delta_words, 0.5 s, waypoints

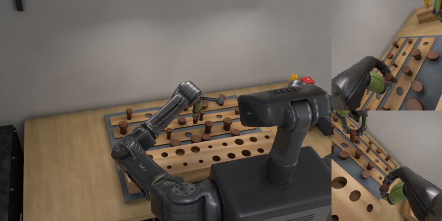R 396 905 1129, -1 100 4, -43 -4 90, 20, tips 15 29 124, 24 64 125, 7 64 125, -10 41 57, -21 41 52. L 143 910 1155, 1 99 12, -24 12 -96, 19, tips 15 -30 124, 24 -65 125, 6 -63 125, -10 -41 57, -22 -41 52. Base. Camera 1035, 2 61 79, 100 -3 0

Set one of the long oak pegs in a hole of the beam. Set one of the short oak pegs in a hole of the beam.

R right 20 near 53 ccw 6 close 15t501516495i499492497m500492497r499503499l500501499 L right 77 up 24 near 92 tipnear 1 cw 18 close 15t502484495i499508497m500507497r499497499l500499499
